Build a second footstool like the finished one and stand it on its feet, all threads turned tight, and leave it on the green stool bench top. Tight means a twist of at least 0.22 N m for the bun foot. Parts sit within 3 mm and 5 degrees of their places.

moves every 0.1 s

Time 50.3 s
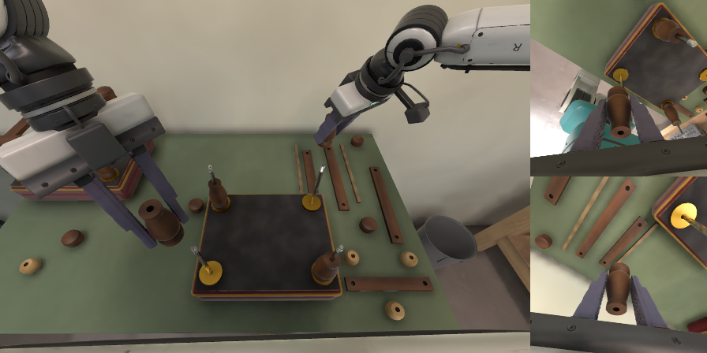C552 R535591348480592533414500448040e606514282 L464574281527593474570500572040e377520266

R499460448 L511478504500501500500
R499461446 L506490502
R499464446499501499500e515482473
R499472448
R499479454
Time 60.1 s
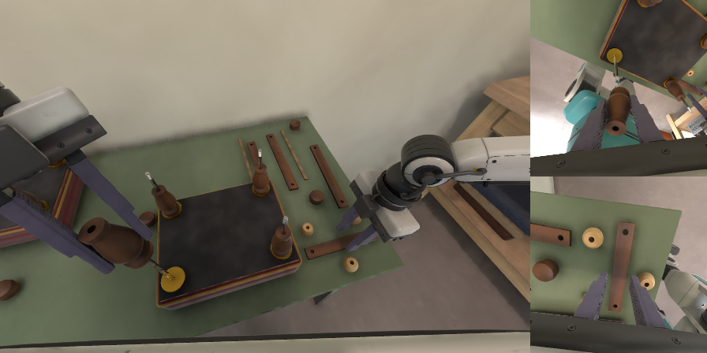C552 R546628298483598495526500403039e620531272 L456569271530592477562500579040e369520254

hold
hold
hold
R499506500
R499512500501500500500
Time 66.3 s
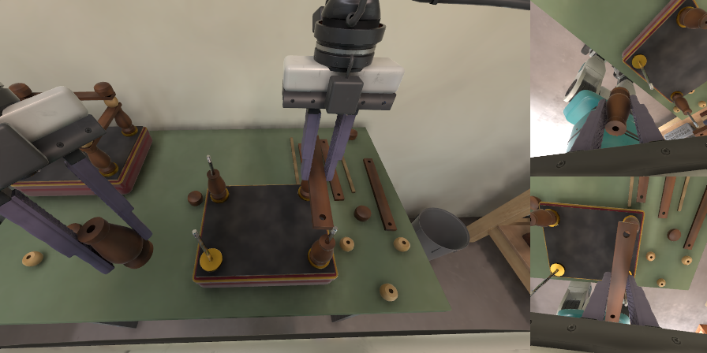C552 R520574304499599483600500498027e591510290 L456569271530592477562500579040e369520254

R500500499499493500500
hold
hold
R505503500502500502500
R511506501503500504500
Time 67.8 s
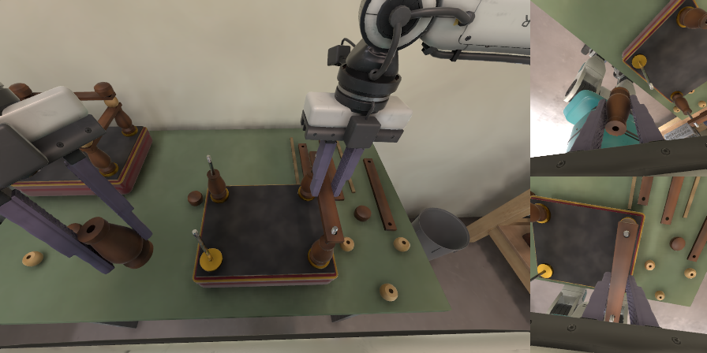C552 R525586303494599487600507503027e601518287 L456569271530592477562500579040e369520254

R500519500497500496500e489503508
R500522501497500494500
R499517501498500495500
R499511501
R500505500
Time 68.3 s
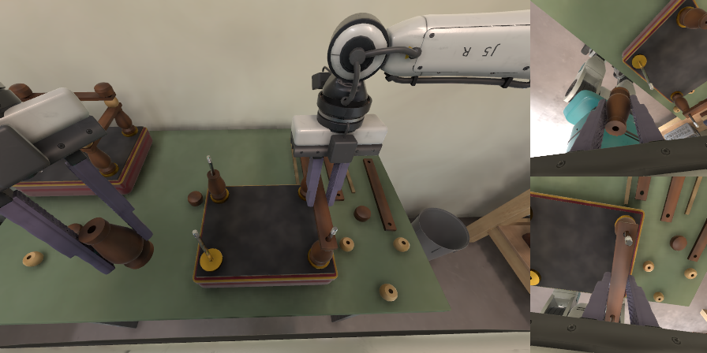C552 R525595304501599483600500503027e595520291 L456569271530592477562500579040e369520254

hold
hold
R500501500500500500519
hold
hold
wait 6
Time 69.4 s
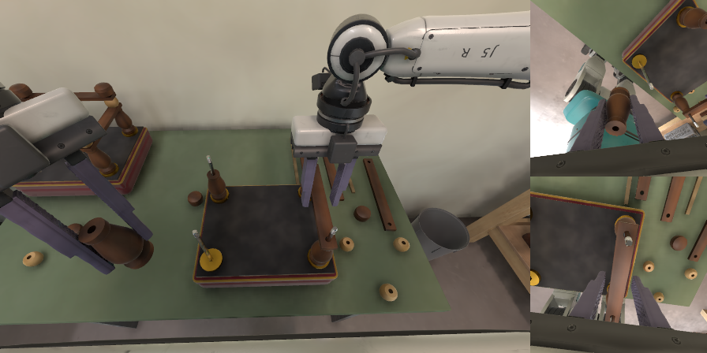C552 R525595304501599483600500503046e595521291 L456569271530592477562500579040e369521254

hold
R500498500
R501492502
R501483506
R502468514500501500500
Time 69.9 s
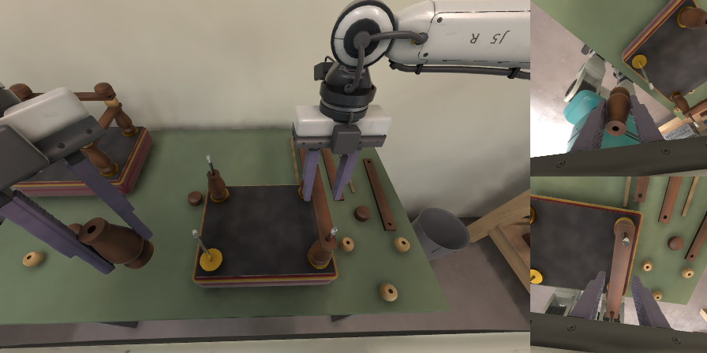C552 R525590306500599483600500503046e596519291 L456569271530592477562500579040e369520254

R503457524500502500500
R505459536500502500500e490483500
R506470545500502500500
R507493546500503500500
R507517543500503500500
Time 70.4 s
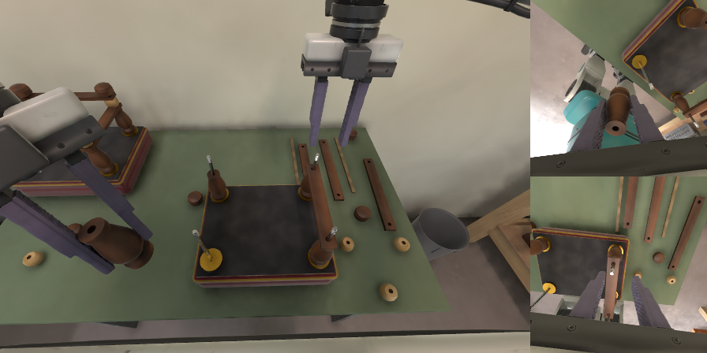C552 R529576327499598482600501498046e590514292 L456569271530592477562500579040e369520254

R506540539501502499500
R505555535501502499500
R504559530501502500500
R504554525e487523508
R503539517502501500500e490517506
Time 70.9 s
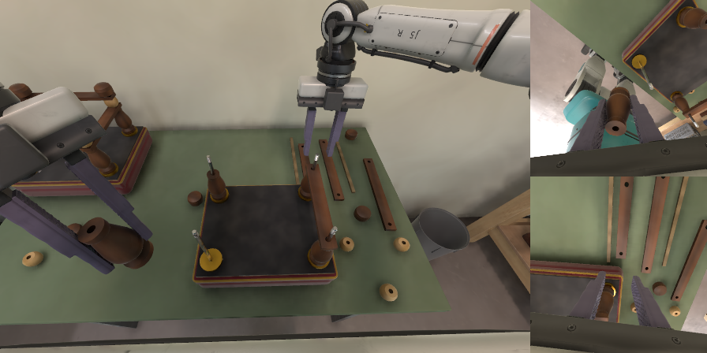C552 R531602343499598482600500494046e581527298 L456569271530592477562500579040e369520254

R501524510e495512503
R500512505
hold
hold
hold
B500500501
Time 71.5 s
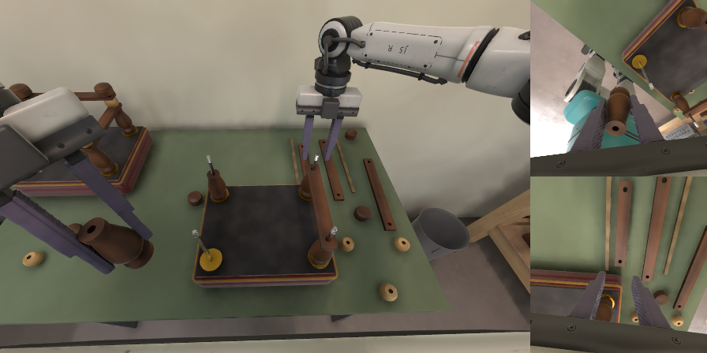C552 R531607345499599484600500494046e580530299 L456569271530592477562500579040e369520254

B497500511
B492500527
B488500540
R498499499 B487499541
B491499530
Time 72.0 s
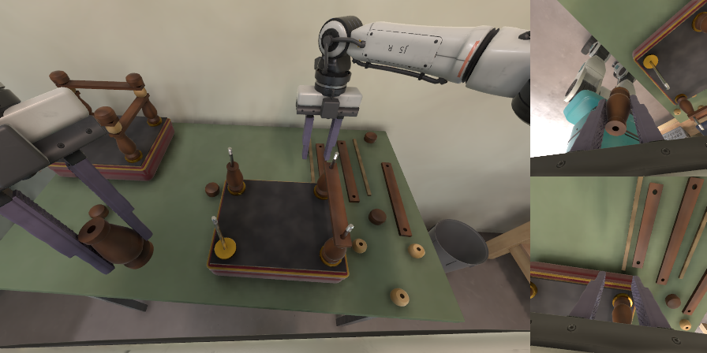C552 R531607345499599484600500494046e580530299 L456569271530592477562499579040e369521254

hold
R503502501
hold
hold
R499499499
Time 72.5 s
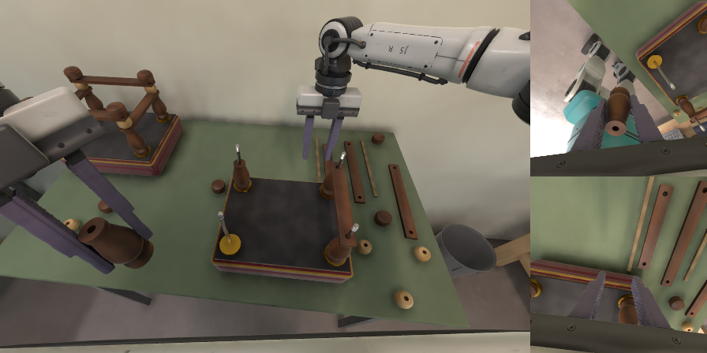C552 R531607345499599484600500494046e580530299 L456569271530592477562500579040e369520254

hold
hold
hold
R505504503500500501491
R511510507500501503500
R522519514500502506500
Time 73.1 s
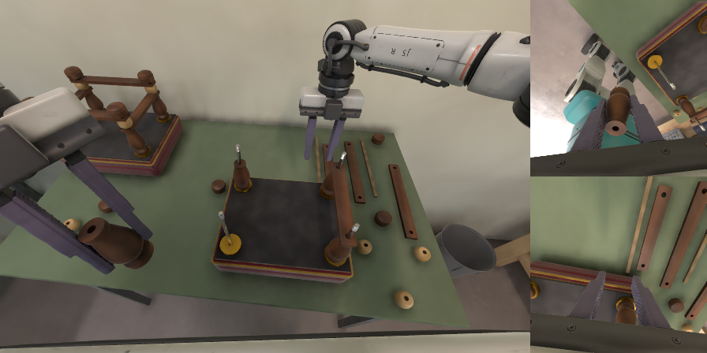C552 R534609347497599484600502493046e581532299 L456569271530592477562500579040e369520254

R530527520500502509500
R532533521501502510500
R528534519501501509500
R519527513501501505500
R510519507501501502500
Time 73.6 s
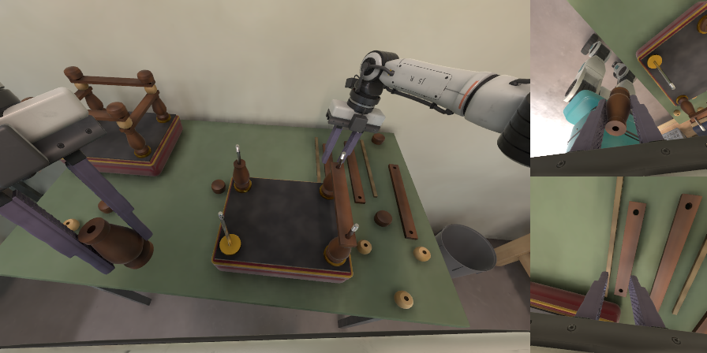C552 R548625356481597484598518490037e585544297 L456569271530592477562500579040e369520254

R504509503
hold
hold
R500500500500500500500
hold
hold
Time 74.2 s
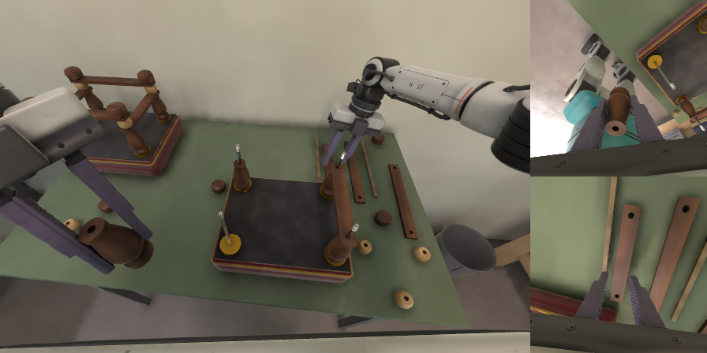C552 R549627357480597485598518490037e584545297 L456569271530592477562500579040e369520254

R500500500500500500507
hold
hold
hold
R500501500
R500506500
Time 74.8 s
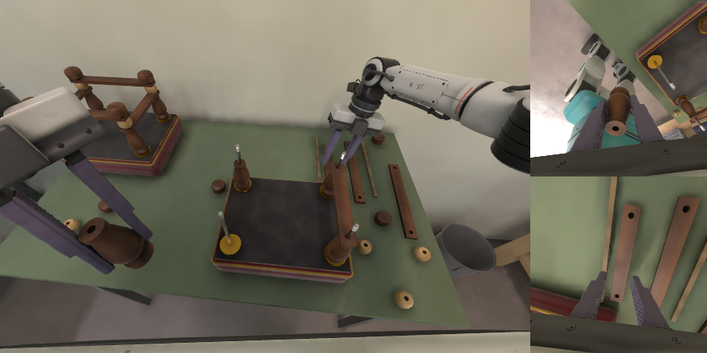C552 R549628357480597485598518490044e584545297 L456569271530592477562500579040e369520254

R500513500
R500516500
R500514500
R499508500
hold
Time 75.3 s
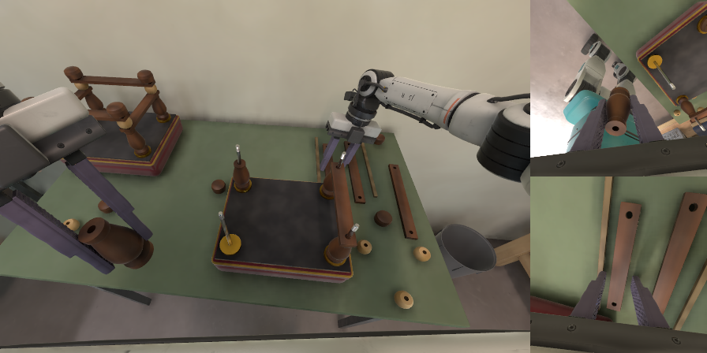C552 R549634357480597484598518490044e582549298 L456569271530592477562500579040e369520254

R500500500
hold
R501500500500500500460
R500500500500500500460
R500500500500500500460
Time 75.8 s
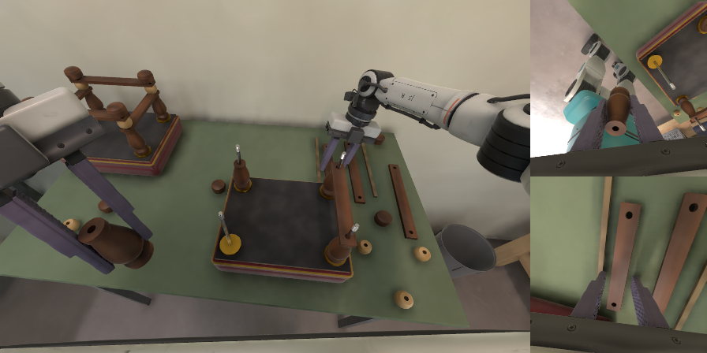C552 R549634357480597485598518490036e582549297 L456569271530592477562500579040e369520254

R500500500500500500464
hold
hold
R500499500
R500493500
R500484500
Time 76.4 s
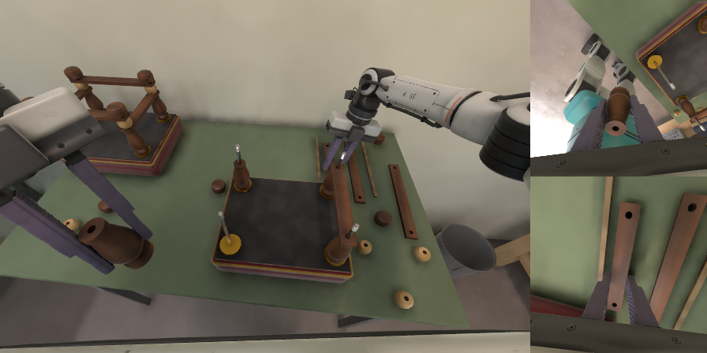C552 R549633357480597485598518490027e583548297 L456569271530592477562500579040e369520254

R500469500
R500457500
R500451500
R500453499
R500465499
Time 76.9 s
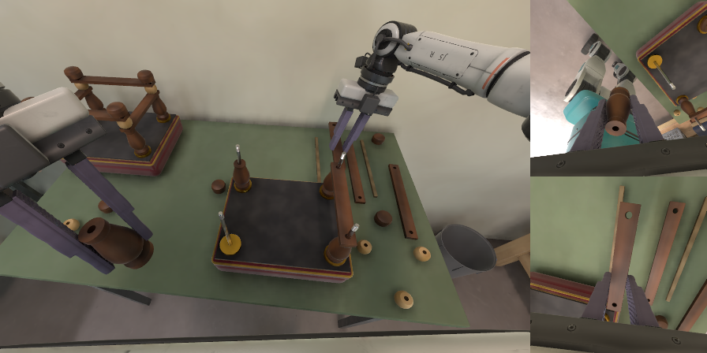C552 R549609357480597485598518490027e588537297 L456569271530592477562500579040e369520254

R499479500
R500491500
hold
hold
B501500500
B510500500
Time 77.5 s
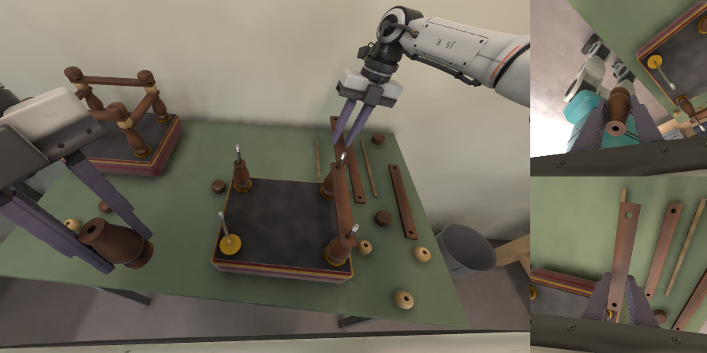C552 R549605357480597485598518490027e588535297 L456569271530592477562500579040e369520254

B523500501
B532500502
B530500502
B517500501
hold
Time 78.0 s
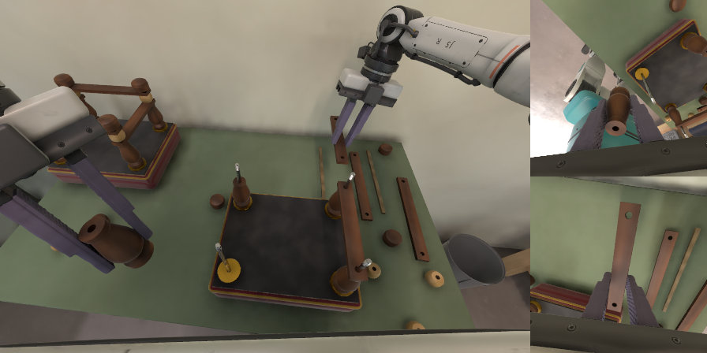C552 R549606356480597484598518490027e588535296 L456569270530592476562500578040e369520253

hold
hold
hold
hold
hold
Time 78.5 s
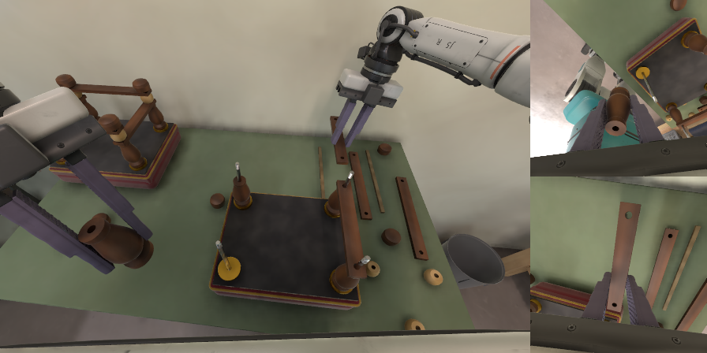C552 R549606357480597485598518490027e588535297 L456569271530592477562500579040e369520254

R503500494
R506500488500501500500
R512499477
R515499467500502500500
R517500462
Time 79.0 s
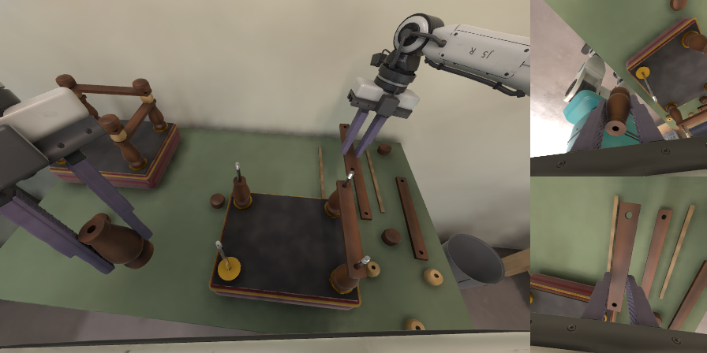C552 R555605345480597486598518488027e601534290 L456569271530592477562500579040e369521254

R516500463499502501500
R512499472
R508499483
R503500493
R501500498
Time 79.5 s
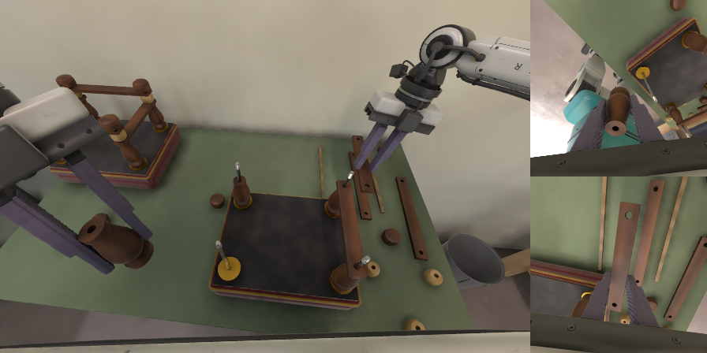C552 R559605335479597485597519487027e612534281 L456569271530592477562500579040e369520254

hold
hold
B499500499
B492500495
B480500487
B466501477
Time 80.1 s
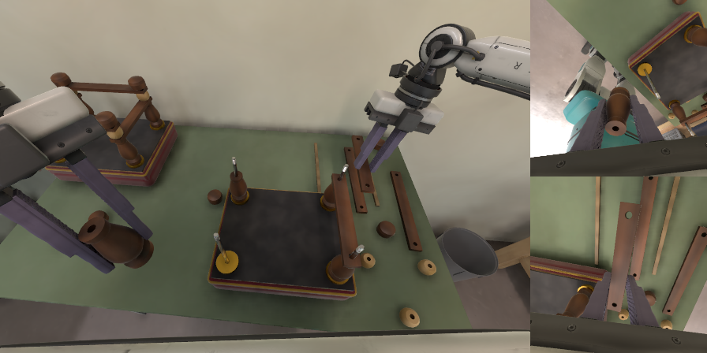C552 R560606334480597485597518487027e612534280 L456569270530592476562500578040e369520253

B454501468
R501499498501501500500 B446502462
B441502459
L500500500 B440502459
B443502461
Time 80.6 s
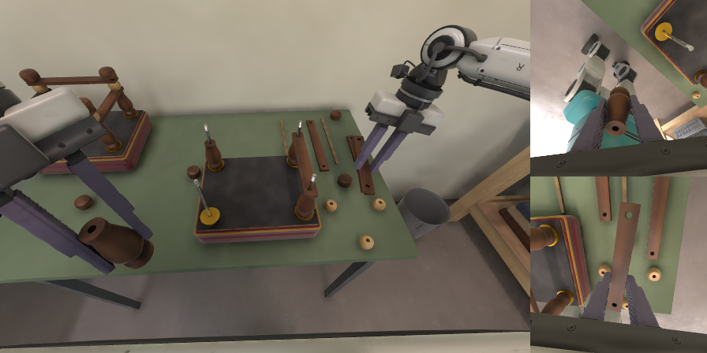C552 R560605334479597486597519486027e613534280 L456569271530592477562500578040e369520254

B450502465
B459502471
B471501479
B485500489
R499501502499499499500 B499500493
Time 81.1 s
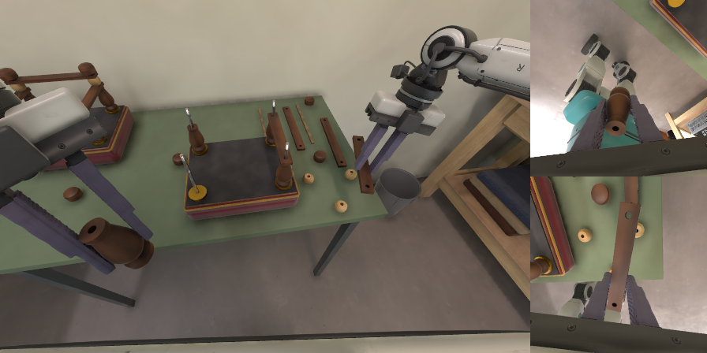C552 R560605335479597486597519486027e613534281 L456569271530593477562499579040e369521254

B513500485
R499501502499500500500 B525499469
R501501501 B536498453
B544498442
R501501500 L501500501 B549497435
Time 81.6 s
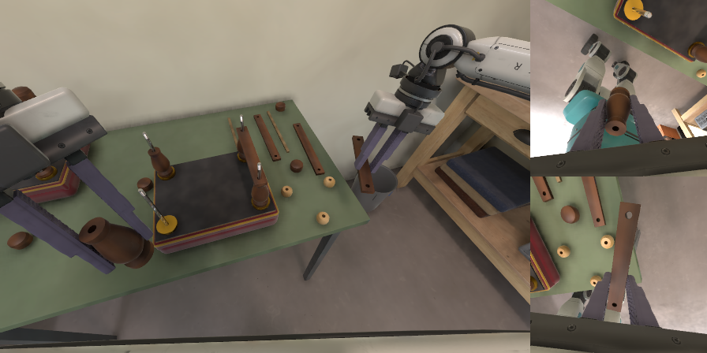C552 R560605334480597485597518486027e611534281 L456569271530592477562500579040e368520248

B550497433
R501500500 B548497436
B542497443
B533498454
B522499469
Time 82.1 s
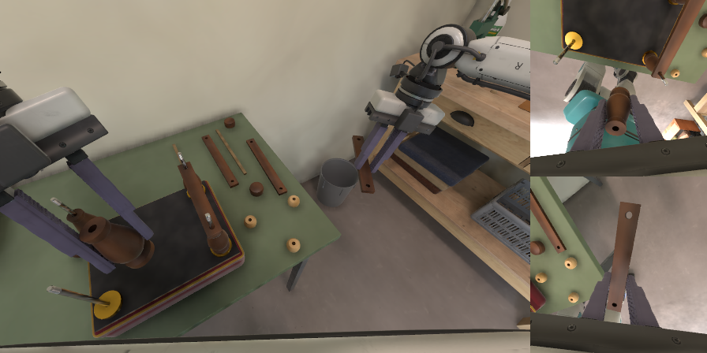C552 R560606334479597485597519486027e611534280 L456569271530592476562500578040e369520251

R499499499 B510500487
R498499499 L499499498 B502500503
B499500517
B499500529
R499500501 L499500500 B500500541
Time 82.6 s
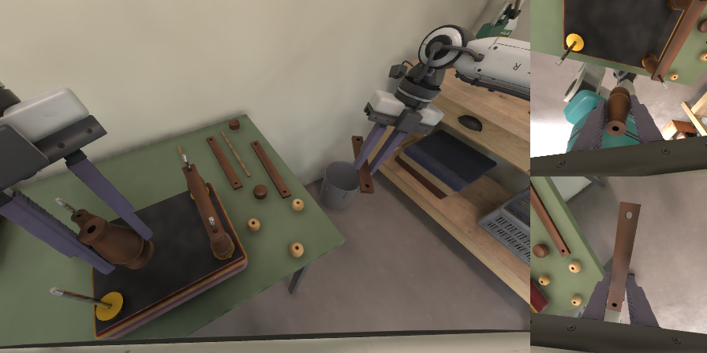C552 R559605335480597485597518486027e612534281 L456569271530592477562500579040e369520254

B500500551
R499499501 L499500500 B500500560
B500500567
R499500500 B501500572
R499500500501500500500 B501500575
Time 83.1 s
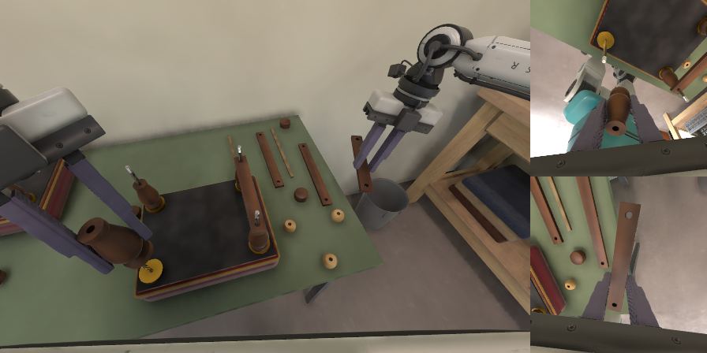C552 R559605335480597485597518486027e612534281 L456569271530592477562499579040e369521254

B500500575
L500500499 B500500572
B500500567
L500500500 B500500561
R501500500 B500500552
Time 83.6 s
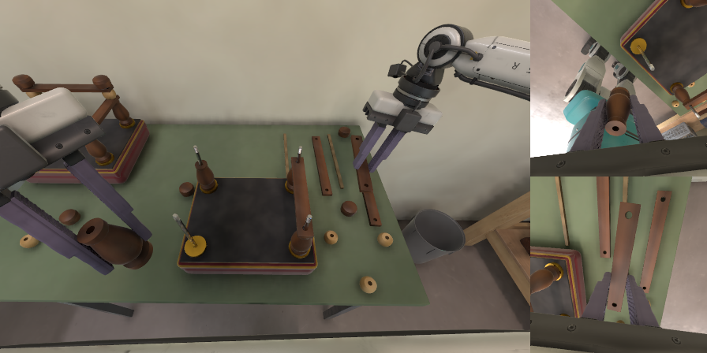C552 R559605335480597485597518486027e613534279 L456569270530592477562499579040e370521256

B500500542
B500500530
R501500500 B500500517
R502500499 L501500501
hold
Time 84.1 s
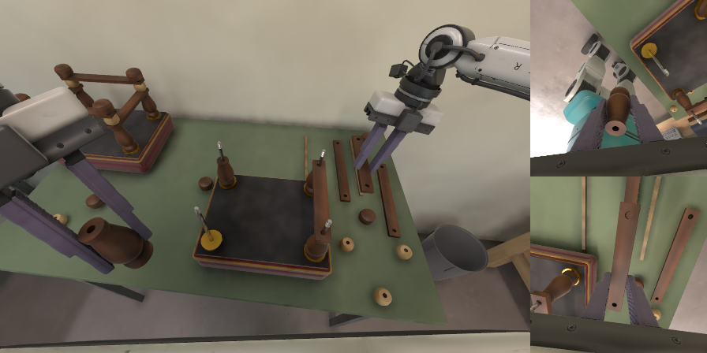C552 R559605334480597486597518486027e612534281 L456569271530592477562500579040e369521254

hold
hold
hold
B502500500
B510500500
B518500499
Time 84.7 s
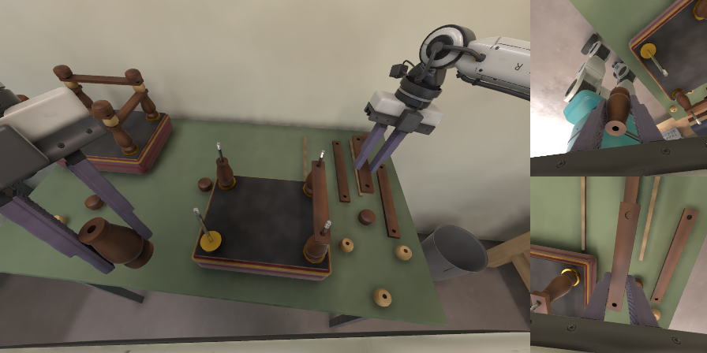C552 R559605335480597486597518486027e613534281 L456569271530592477562499579040e369521255

B517500499
hold
hold
hold
hold
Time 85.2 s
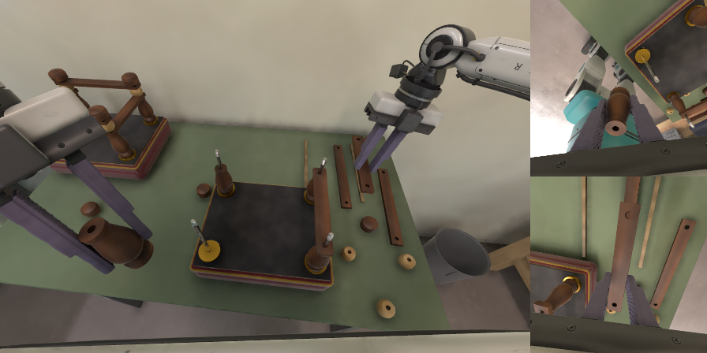C552 R559605335480597486597518486027e613534281 L456569271530592477562499579040e369521254

hold
hold
hold
hold
hold
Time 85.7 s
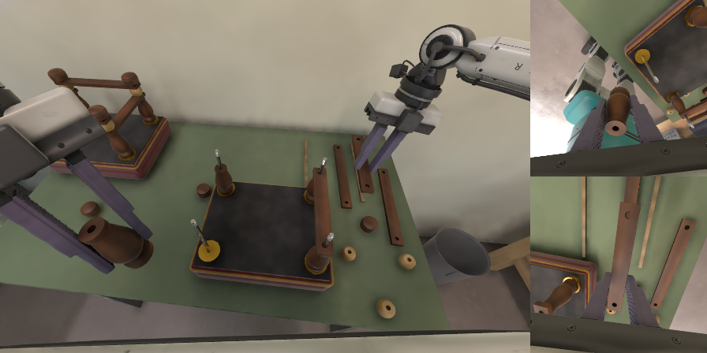C552 R559605334480597486597518486027e613534280 L456569271530592477562500579040e369521254

R502500505
R504500512
R506500523
R509500532500501500500
R511500536
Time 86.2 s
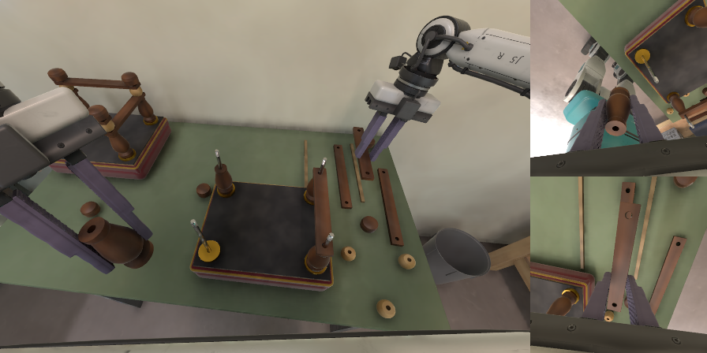C552 R563605346479597485597519485027e607535285 L456569271530592477562500579040e369521254

R511501535
R508500527
R505500517
R502500508
hold
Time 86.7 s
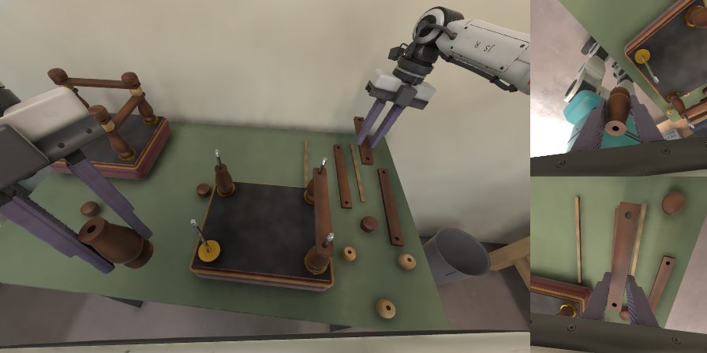C552 R566605356479597486597519485027e596536293 L456569271530592477562500578040e369521254

hold
hold
B500500501
B498500510
B496500527
L499500499 B494500544
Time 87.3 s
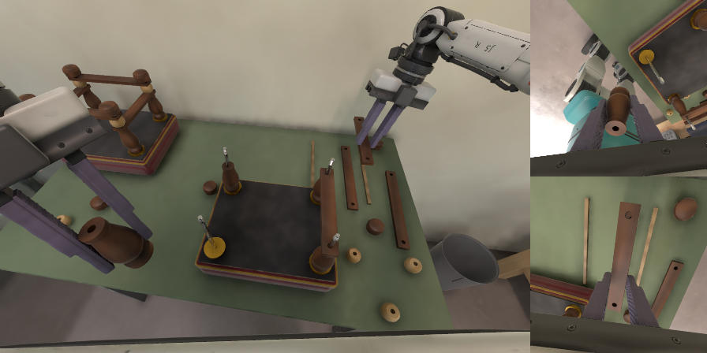C552 R566606356479597486597519485027e596536292 L456569271530592476562500578040e369520254

R498499500 B493500555
B492499559
R499500500 B492499556
R500500500 B494500546
B496500530
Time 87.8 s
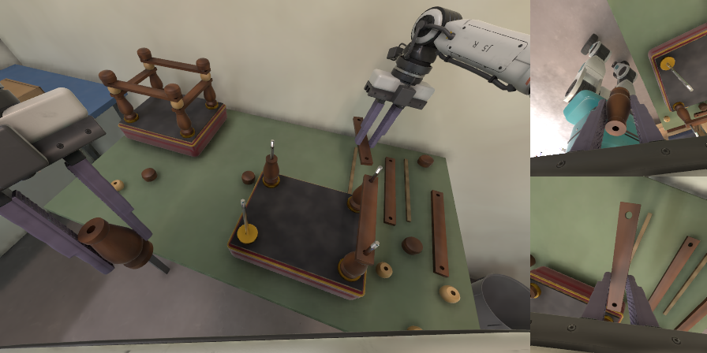C552 R565605356480597486597518486027e596536293 L456569271530592477562499579040e369521254

hold
R503501500
hold
hold
hold
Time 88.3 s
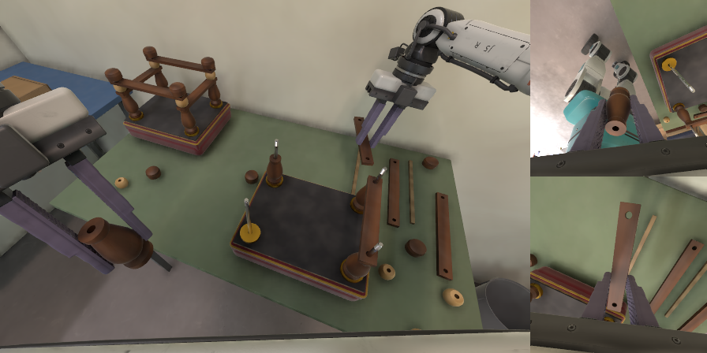C552 R566606356479597486597519485027e596536293 L456569271530592477562500579040e369521254

hold
hold
B501500500
B508500500
B516500500
B517500501
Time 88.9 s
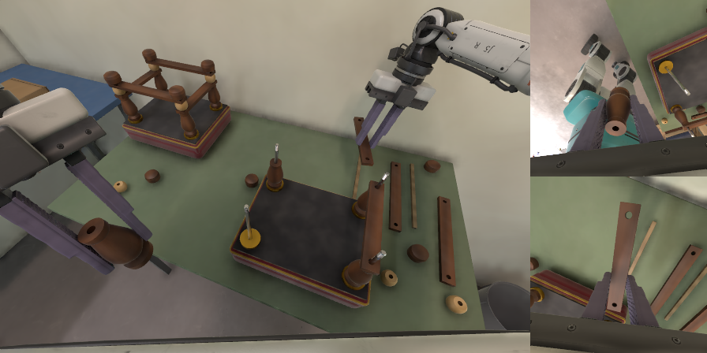C552 R566605356479597486597519486027e596536293 L456569271530592477562499579040e369521254

B509500501
hold
hold
hold
hold
